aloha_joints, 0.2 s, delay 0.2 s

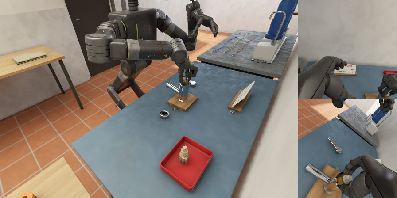R joints 97 48 -101 100 116 -53 -42, 454 -128 142, -1 -1 -100, 10 99 -1, 26, tips 14 26 124, 24 67 125, 7 69 124, -10 40 61, -21 40 55. L joints 43 32 -8 138 52 -95 76, 422 126 321, 21 -71 -67, -98 -18 -11, 96, tips 15 12 123, 21 -106 124, 4 -106 125, -13 -107 122, -28 -104 102. Torso joints 288. Base. Camera 762 -756 546, -54 59 -60, 77 64 -7
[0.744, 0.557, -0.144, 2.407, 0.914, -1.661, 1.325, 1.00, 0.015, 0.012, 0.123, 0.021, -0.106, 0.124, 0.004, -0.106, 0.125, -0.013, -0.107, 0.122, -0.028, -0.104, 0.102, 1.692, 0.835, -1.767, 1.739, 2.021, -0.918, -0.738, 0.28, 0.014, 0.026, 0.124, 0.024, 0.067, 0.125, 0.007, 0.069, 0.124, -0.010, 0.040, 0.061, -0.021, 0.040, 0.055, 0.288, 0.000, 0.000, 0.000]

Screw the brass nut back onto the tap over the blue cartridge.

[0.751, 0.557, -0.144, 2.407, 0.916, -1.665, 1.328, 1.00, 0.015, 0.012, 0.123, 0.021, -0.106, 0.124, 0.004, -0.106, 0.125, -0.013, -0.107, 0.122, -0.028, -0.104, 0.102, 1.885, 0.874, -2.000, 2.001, 1.432, -0.693, 0.343, 0.12, 0.018, 0.050, 0.117, 0.022, 0.054, 0.122, 0.006, 0.056, 0.121, -0.010, 0.041, 0.058, -0.021, 0.040, 0.052, 0.287, 0.000, 0.000, 0.000]
